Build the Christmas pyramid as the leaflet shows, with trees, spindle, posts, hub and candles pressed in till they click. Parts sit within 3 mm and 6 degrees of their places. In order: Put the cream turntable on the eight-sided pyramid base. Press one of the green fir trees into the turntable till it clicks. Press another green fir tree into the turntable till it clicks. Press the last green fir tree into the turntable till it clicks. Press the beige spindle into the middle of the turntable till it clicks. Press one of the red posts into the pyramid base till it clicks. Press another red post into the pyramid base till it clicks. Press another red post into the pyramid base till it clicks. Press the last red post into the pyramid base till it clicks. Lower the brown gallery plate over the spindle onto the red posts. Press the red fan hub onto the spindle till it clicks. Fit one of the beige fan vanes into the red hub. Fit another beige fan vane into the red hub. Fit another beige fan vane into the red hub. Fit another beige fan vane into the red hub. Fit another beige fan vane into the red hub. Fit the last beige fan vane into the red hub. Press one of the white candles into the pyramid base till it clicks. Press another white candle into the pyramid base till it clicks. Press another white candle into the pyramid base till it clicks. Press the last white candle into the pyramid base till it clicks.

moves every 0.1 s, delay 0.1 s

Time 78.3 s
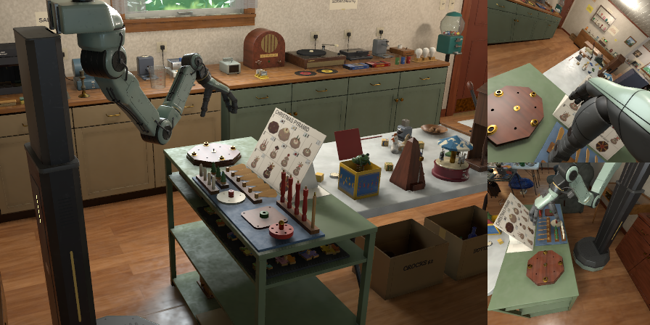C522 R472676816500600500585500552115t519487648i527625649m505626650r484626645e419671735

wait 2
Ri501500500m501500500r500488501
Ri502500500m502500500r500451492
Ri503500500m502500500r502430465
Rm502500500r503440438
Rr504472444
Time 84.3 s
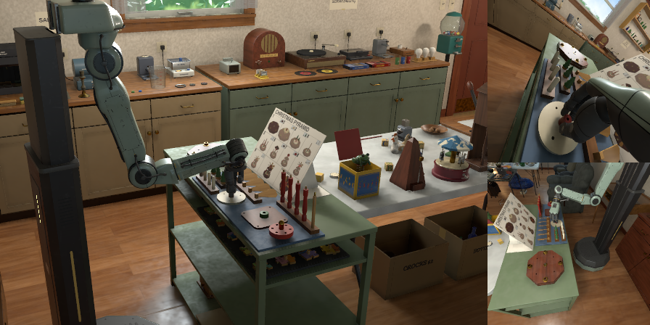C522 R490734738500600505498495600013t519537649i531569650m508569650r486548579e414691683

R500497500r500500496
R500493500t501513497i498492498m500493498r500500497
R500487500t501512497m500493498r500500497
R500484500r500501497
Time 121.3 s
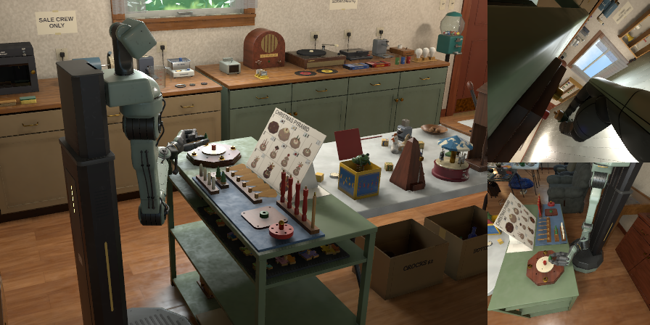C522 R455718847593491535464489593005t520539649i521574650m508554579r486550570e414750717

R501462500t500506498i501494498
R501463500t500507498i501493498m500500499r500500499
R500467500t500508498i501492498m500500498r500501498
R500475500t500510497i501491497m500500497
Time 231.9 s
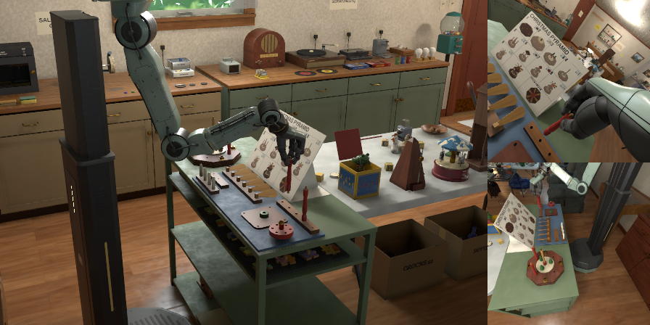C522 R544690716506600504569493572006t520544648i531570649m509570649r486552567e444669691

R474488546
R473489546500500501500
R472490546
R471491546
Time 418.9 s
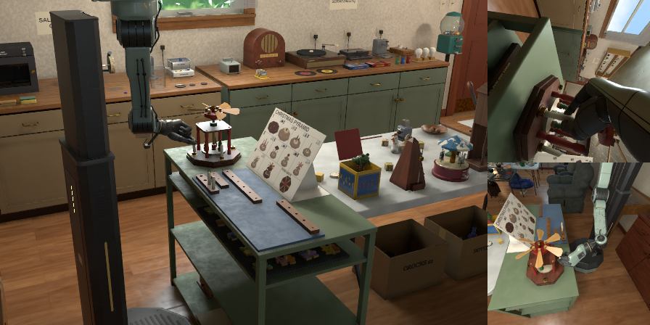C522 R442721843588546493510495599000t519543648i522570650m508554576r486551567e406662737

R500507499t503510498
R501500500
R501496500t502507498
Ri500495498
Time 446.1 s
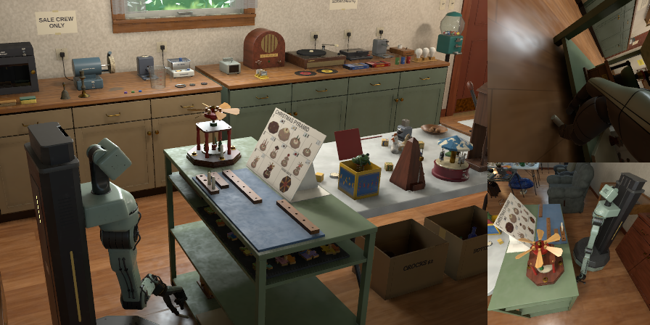C522 R422936811540591484540498592014t519533649i520580650m508552590r486549580e391846713

R500500500500500500500
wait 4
R500501500
R499504499
R499505499
R499505499
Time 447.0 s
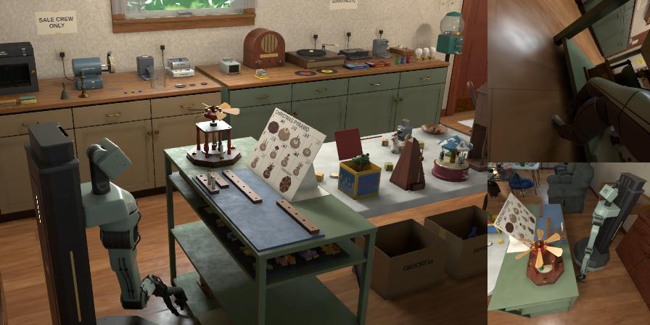C522 R422937811539591484540498592014t519532649i520580650m508552590r486549580e391846713

R499505499
R499506499
R499505500
R499505500
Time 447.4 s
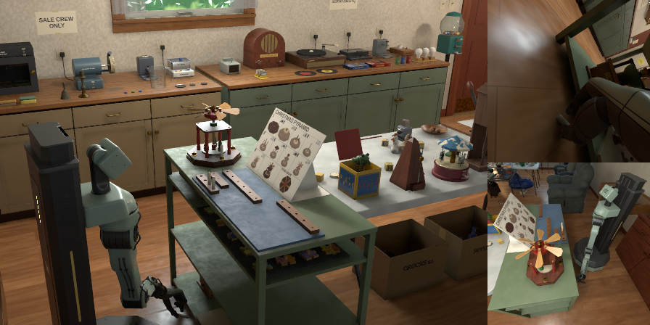C522 R422940810539591484540498592014t519532649i520580650m508552590r486549580e391845714

R499505500
R500506499
hold
R500500499
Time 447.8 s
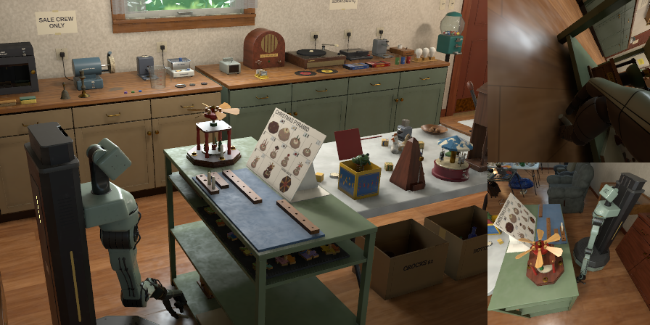C522 R421941811540591485540498592015t518532649i520580650m508552590r486549580e391845716

hold
Rt501501500
hold
Rt501500500
hold
Rt501504500i501495500
Rt501505500i501494500
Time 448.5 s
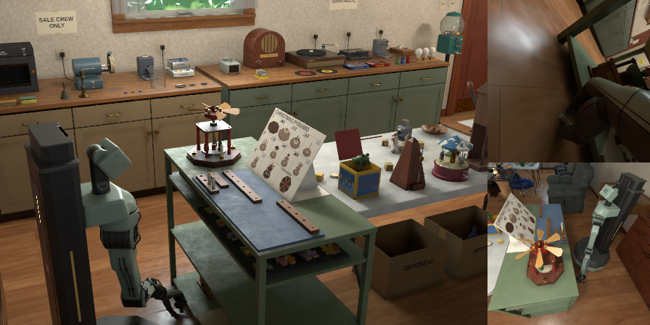C522 R421941810539591484540498592014t519532649i520580650m508552590r486549580e391845715

Ri501494500
Rt500504500i501493500
Rt500504500i501493500
Rt500504500i501493499
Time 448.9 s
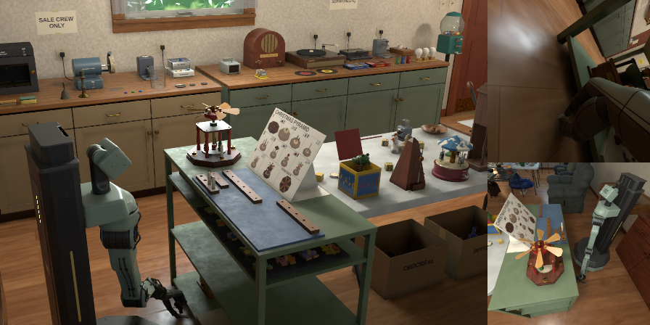C522 R421941810540591485540498592007t520537649i521574651m508552590r486549580e391845715

Rt500504500i501492499
Rt500504500i501493499
Rt500501499i500497499
Rt500505498i501494497m500500498r500500498
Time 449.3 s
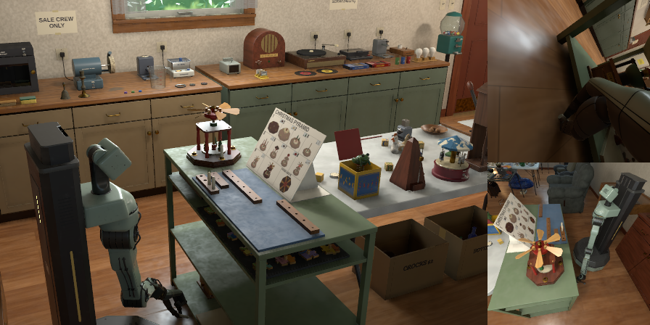C522 R421941811540591485540498592001t520541649i522568651m508552590r486549580e391845715

Rt501509497i502491496m500499496r500500496
Rt501510497i502490496
Rt501506498i501494498m500500496r500500497
R500500500t501507498i501493498m500500496r500500497
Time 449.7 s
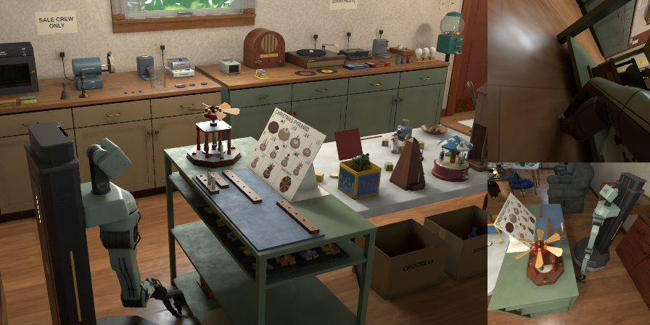C522 R421941810540591485540498592000t520541648i522567650m508551586r486549576e391845715

R498500501t501508498i501492498m500500496r500500497
R495500502t501507498i501493498m500500496r500501497
R491500503500500501500t501506498i501494498m500500496r500501497
R489500504t500503499i500497499r500501497
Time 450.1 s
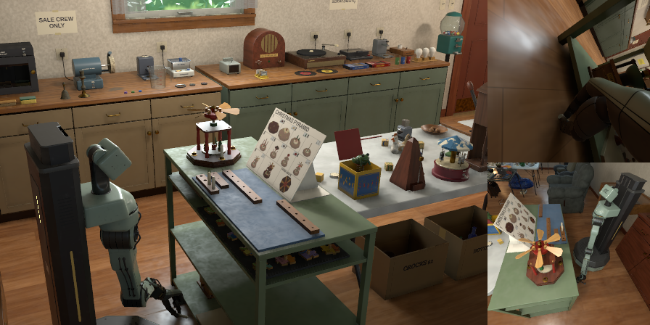C522 R420941811539591485540498592000t520541648i522567650m508552581r486549572e390845716

R489500505500500501500m500501499
R489500505r500501500
R488500505500500501500m500501501r500500501
R488500505501500502500
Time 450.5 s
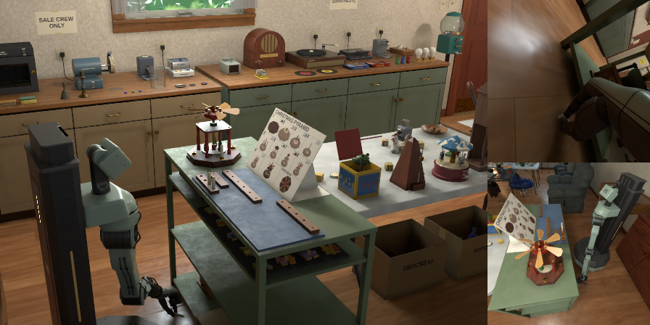C522 R415941813538591485540499592001t519540648i522568650m508553579r486550570e389844718

R489500504
R489500504
R488500504500500501500
R488500505
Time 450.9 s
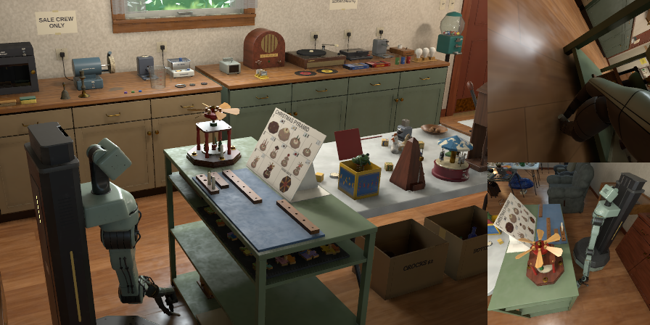C522 R410941814537592485540498592001t519541648i522568650m508553580r486550571e387843720

R489500505500500501500
R489500504
R489500504501500501500
R488500505501499502500
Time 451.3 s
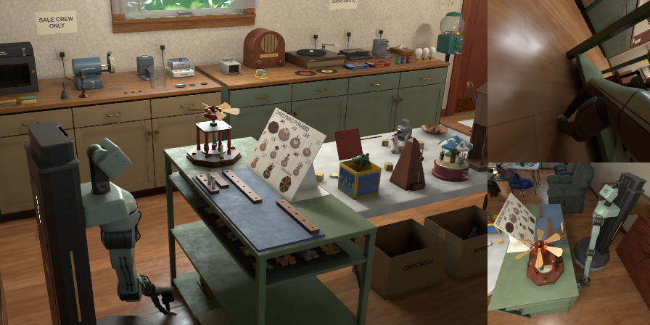C522 R405941816536592486540499592001t519541648i522568650m508553580r486550571e385842722

R488500505
R489500504500500501500
R490500504
R490500504500500501500
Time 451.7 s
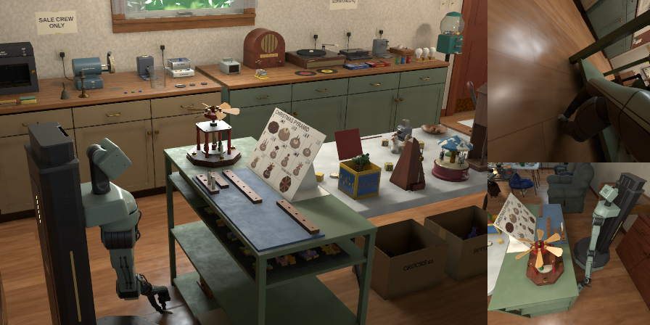C522 R399941818534593486540499592001t519541648i522568650m508553580r486550571e384840724

R492500503
hold
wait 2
Rt500502500i500498500
Rt500501500i500501500
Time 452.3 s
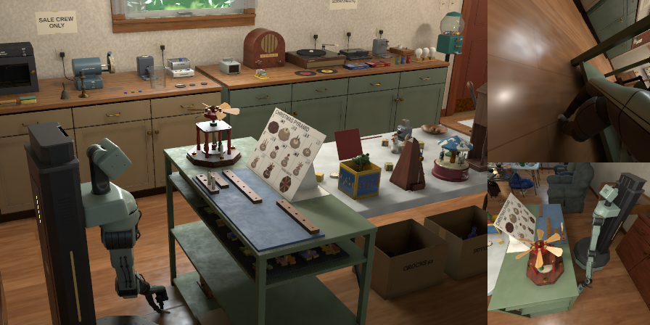C522 R397941819534593486540499592001t519540648i522568650m508553580r486550571e382839726

Rt500499500
hold
Rt500499500i500501500
Rt500499500i500502500
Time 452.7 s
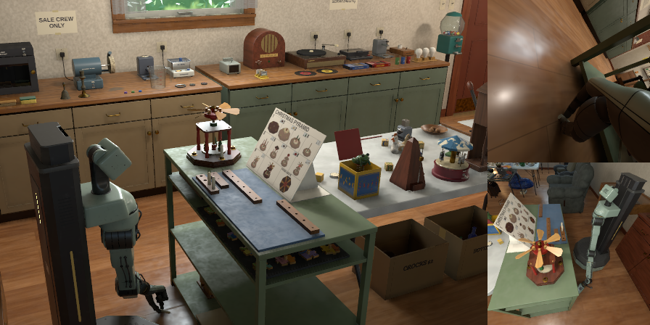C522 R397941819534593486540499592002t519539648i522569650m508553580r486550571e382839726

Rt500495500i499506500
Rt500492500i498513500m500500503r500499504
Ri498514499m500501504r500499506
Ri499508500m500502505r500499506
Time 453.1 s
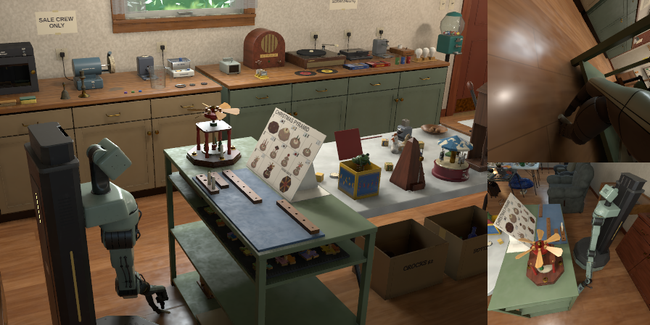C522 R397941819534593486540499592009t519535648i521574650m508553581r486550572e382839726

Rt501500500i500501500m500500503r500499505
Rt500501500m500500503
Ri500497500
Rm499500502
R500498500t500495500i499504500m499500502
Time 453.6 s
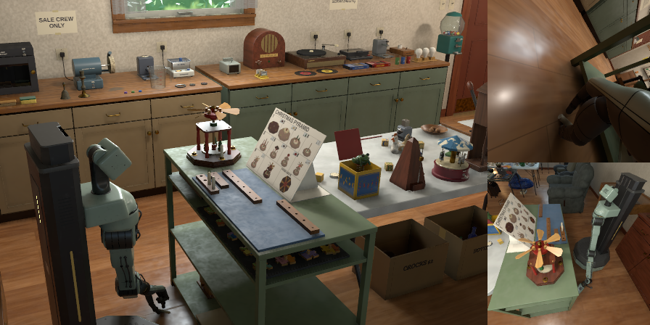C522 R397941819534593486540499592016t519532648i520581650m508554586r487548579e382839726

R500494500t500491500i499508500
R502493499501500502500t500488500i499511500m500499502
R505494498503499506500t500489500i500511500
R507496496504498510500i500508500
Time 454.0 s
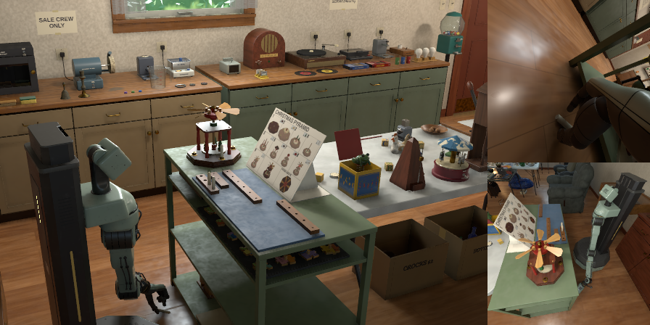C522 R397939819531594488540499592030t519522648i519590650m508553589r487548579e383841724

R509497495505498513500t500496500
R511497495505498514500
R512497495505498514500
R510498496505498513500
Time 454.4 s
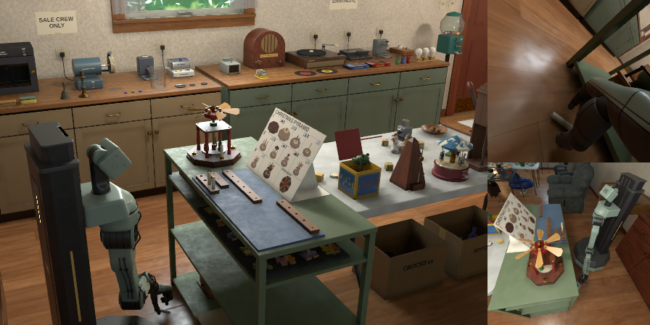C522 R400938817515599494537500593038t519517648i520596650m508553589r487548579e389846712

R508498496504498510500
R506499497503499506500
hold
R500500500
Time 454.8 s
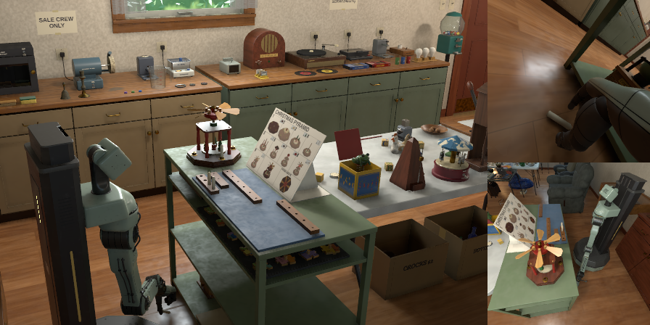C522 R403937816500600500534500594038t519517648i520596650m508553589r487548579e393848706

R500500500500500500500
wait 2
Rt501499500i500502500
Rt500493501i499509501
Rt500482502i500519501
Rt500477500i500523499
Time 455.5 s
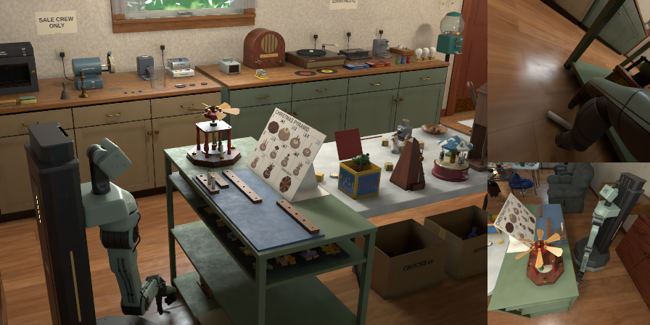C522 R403937816500600500534500594039t520517648i520597650m508553589r487548579e393848706

Rt500478498i501519497
hold
hold
Ri500502500
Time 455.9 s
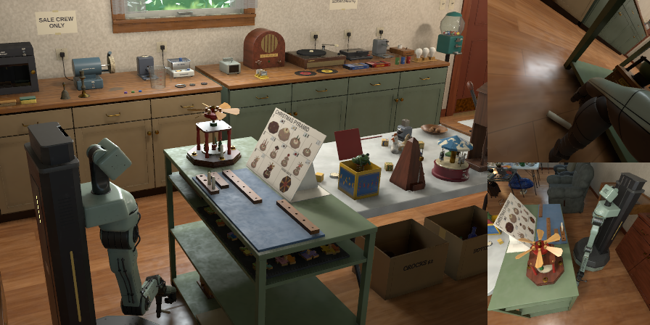C522 R403937816500600500534500594080t519489648i520623649m508553589r487548579e393848706

hold
Rt500507501i500490502
Rt500510501i500486502
Rt500512501i500485501
Rt500511500i500489500
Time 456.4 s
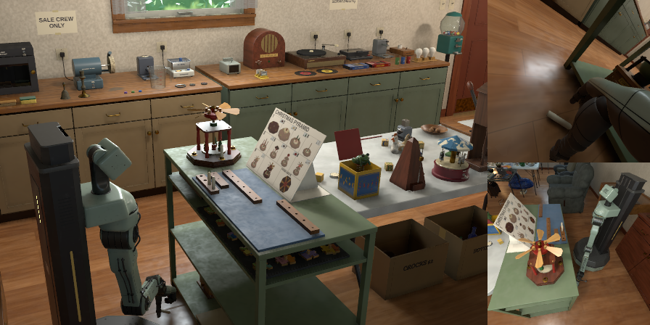C522 R403937816500600500534500594068t519495649i520613650m508553589r487548579e393848706

Rt500511500i500490499
Rt500510499i500490493
Rt500510495i500489488
Rt501511488i502490484
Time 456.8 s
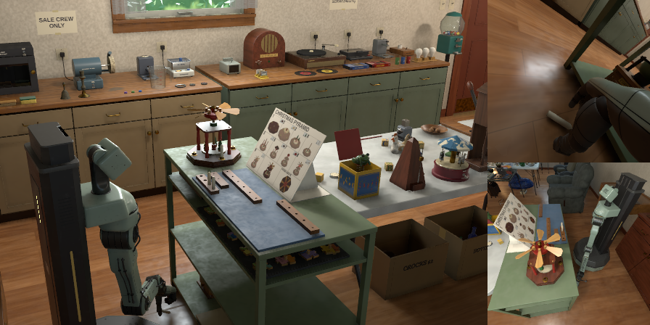C522 R403937816500600500534500594047t519509648i520598646m508553589r487548579e393848706

Rt502511483i502491487
Rt502508485i502491493
Rt501507491i501491497
Rt501508496i501494499
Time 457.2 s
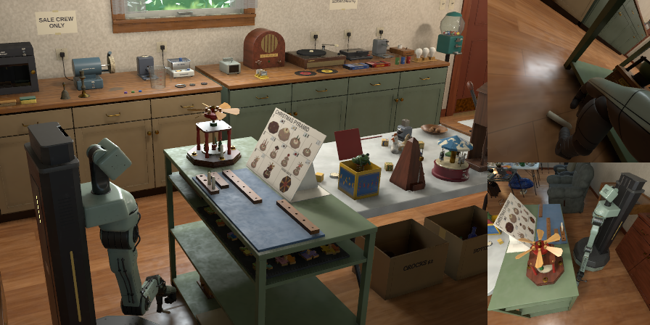C522 R403937816500600500534500594029t522521632i522587631m508553589r487548579e393848706

Rt501510499i501495500
Rt500507500i500497500
Rt500502500i500497500
Rt500501500
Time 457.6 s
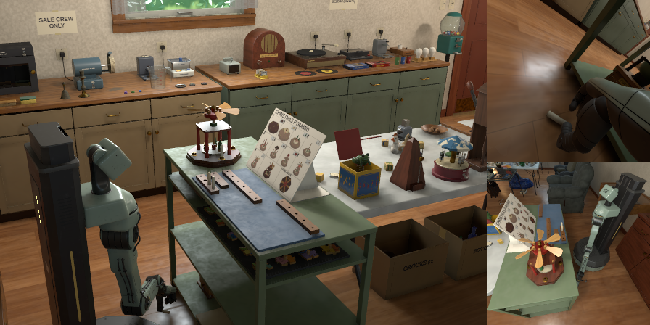C522 R403937816500600500534500594015t522532629i523580631m508553589r487548579e393848706

Rt500501500i500499500
Rt500499500i500498500
Rt500502499i500496499m500500498r500501498
R500502500t500500499i500500499m500500501r500500501
R500504500t500502500i500501500m500500501r500500501
R500505500
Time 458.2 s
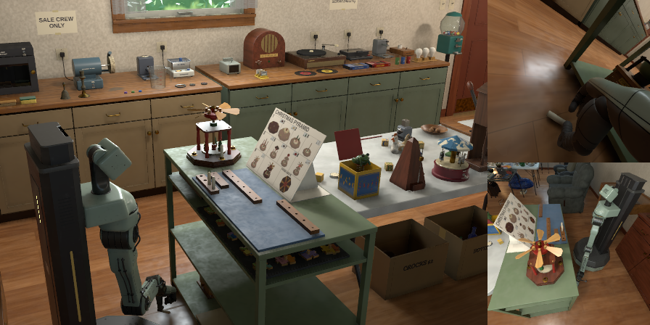C522 R403937816500600500534500594012t522533628i523577630m508553588r486549578e393848706

R500503500
R500502500
hold
hold
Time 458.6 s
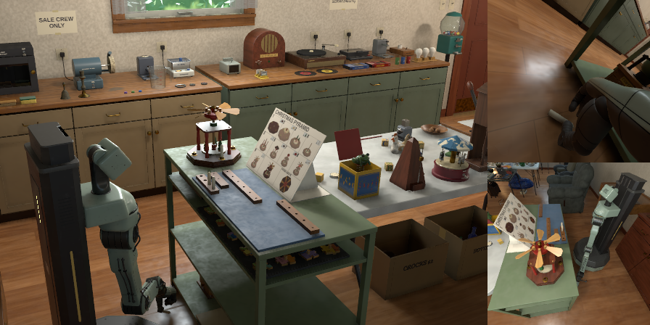C522 R403939816500600500534500594012t522534629i523578630m508552590r487548580e393848707

hold
R500500500
R500503500500499500500
R500505500
R501505500500499500500
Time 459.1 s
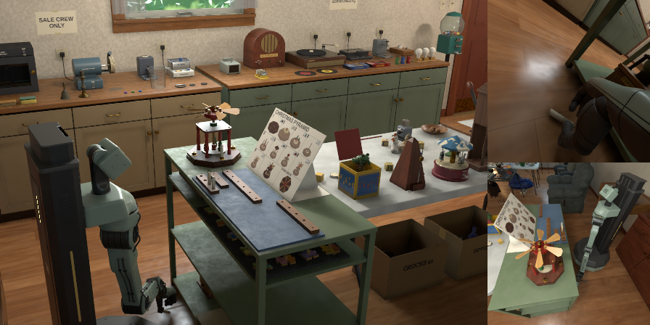C522 R403940816500600500534500594012t522534629i523578630m508552590r487548580e393848708

R501506500
R501506500
R500505499500499500500
R500505499
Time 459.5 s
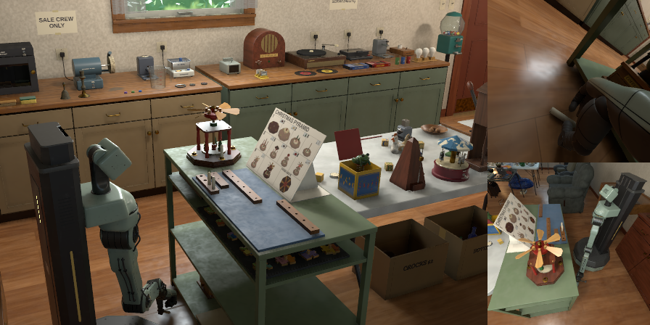C522 R404942816500600500533500594012t522534629i523578630m508552590r487548580e393847709

R500506500
R500506500
R500505500
R500505500
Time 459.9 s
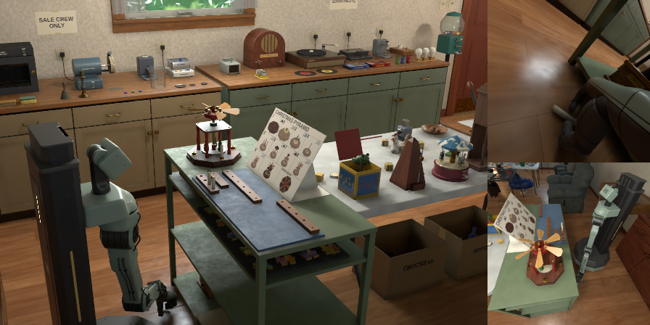C522 R404945816500600500532500595012t522534629i523578630m508552590r487548580e393847710

R500505500
R500506500
R500500500
R500498499
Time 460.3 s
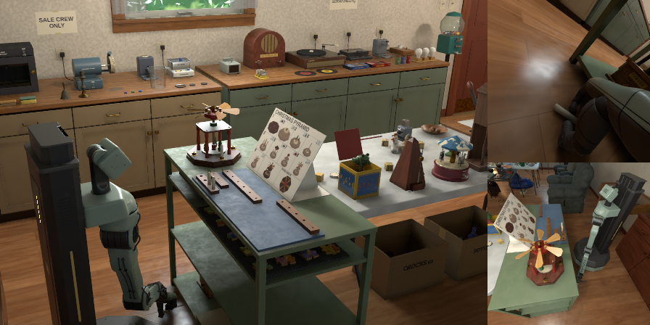C522 R404947816500600500532500595012t522534629i524578630m508552590r487548580e393846712

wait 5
Rt500504500i500496500
Rt500505500i500495500
hold
Ri501495500
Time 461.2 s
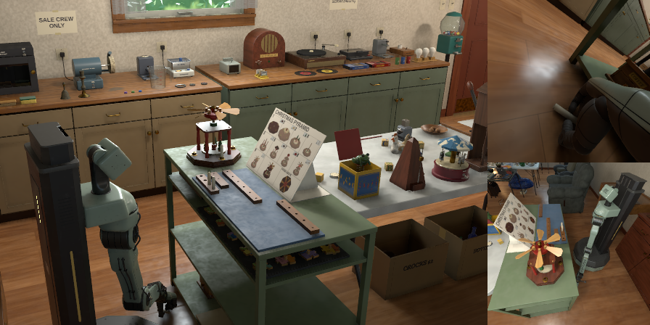C522 R404946816500600500532500595008t522537629i524575631m508552590r487548580e393846711

Rt500501500i501495500
Rt500501500i501495500
Rt500502500i500495500
Rt499500500i500498500
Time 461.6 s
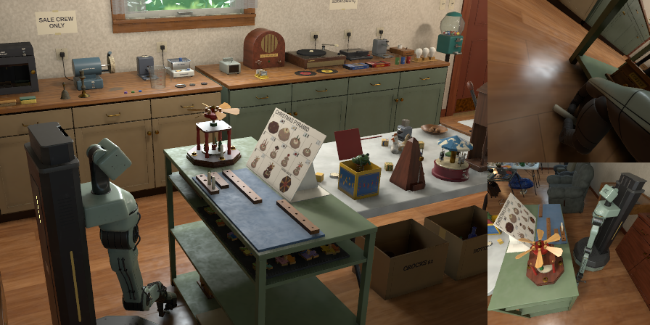C522 R404946816500600500532500595003t522539629i525570631m508552590r487548580e393846711

R500501500t500501499i500499499m500500499r500500499
Rt501503498i501497498m500499496r500500496
R500502500t501503498
R500502500t500504499i500496499m500500496r500500496
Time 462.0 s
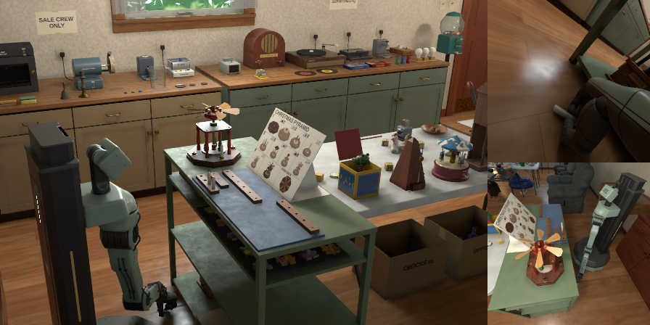C522 R404946816500600500532500595001t522540628i525568630m508552588r487548578e393846712

Rm500500496r500500497
R500502499m500500496r500500497
Rm500500496r500501497
R500502499m500500496r500501497
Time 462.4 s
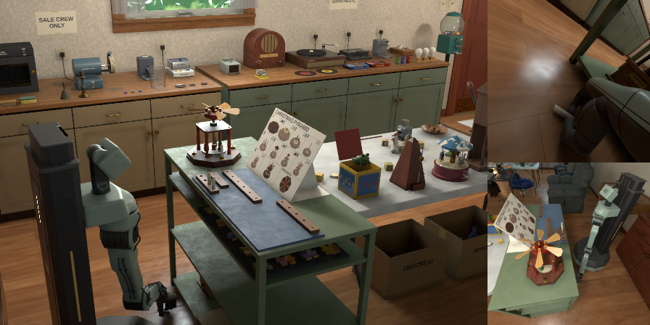C522 R404946816500600500532500595001t522540628i525568630m508552583r487548574e393846712

hold
Rm500501498r500501498
hold
hold
hold
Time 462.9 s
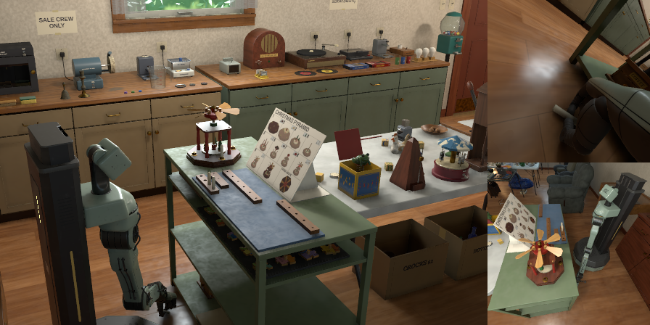C522 R404946816500600500532500595001t522540628i525568630m508553578r486550570e393846712

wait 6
R500500499t501505498i501496498m500501499r500501499
R500497499t501506498i501495497
R500494499t501507498i501494497m500501498r500501498
R500490500
R500488501
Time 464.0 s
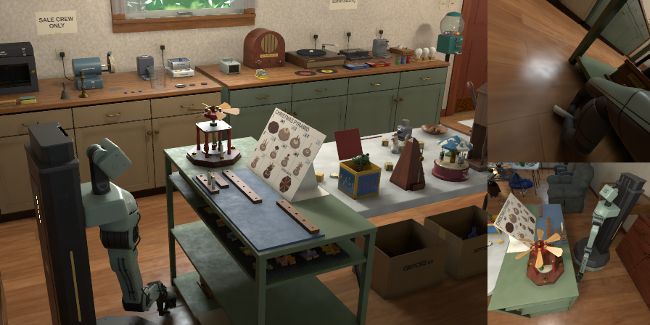C522 R404945816500600500532500595001t522541628i525568630m508554577r486551568e393847710

R500488501
R500489500
R500491500
R500494500
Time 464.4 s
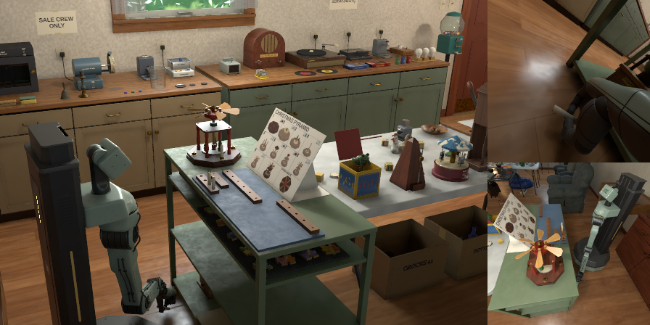C522 R404940816500600500532500595001t522541629i525568630m508554576r486551568e393848708

hold
hold
hold
R500499500
R500497500
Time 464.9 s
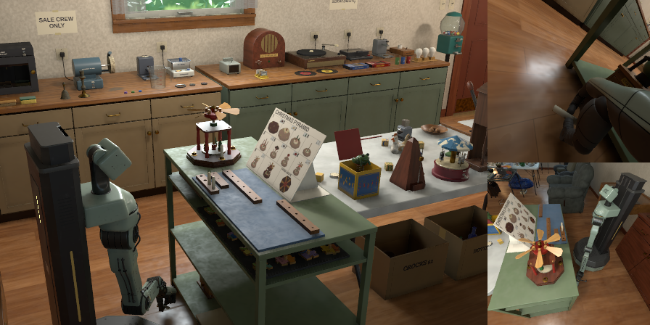C522 R404939816500600500532500595001t522541629i525568630m508554576r486551568e393848707

R500494500e500493500
R500491500e500488501
R500487500e500485501
R500485500e500484500
